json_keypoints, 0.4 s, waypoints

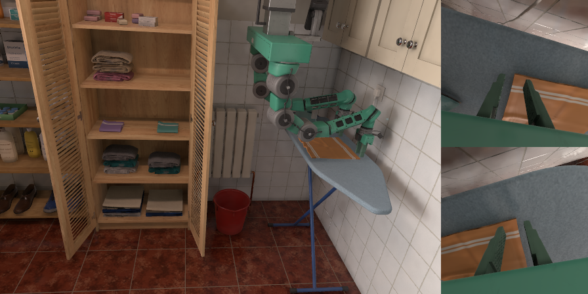R 527 -154 906, 0 0 -100, 0 -100 0, 36. L 526 119 906, 0 0 -100, 0 -100 0, 36. Base. Camera -448 -1680 1705, 11 89 -44, 99 -9 6
{"right": {"points": [527.5, -153.7, 1025.7, 527.3, -125.7, 905.7, 527.6, -182.1, 905.8]}, "left": {"points": [526.4, 119.2, 1026.4, 526.2, 91.0, 906.4, 526.1, 147.4, 906.4]}, "base": [0.0, 0.0, 0.000]}

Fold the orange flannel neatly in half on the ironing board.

{"right": {"points": [528.4, -131.2, 1006.5, 528.4, -103.2, 886.5, 528.7, -159.6, 886.6]}, "left": {"points": [524.1, 92.6, 1005.8, 524.2, 64.3, 885.9, 524.1, 120.7, 885.8]}, "base": [0.1, 0.0, 0.000]}
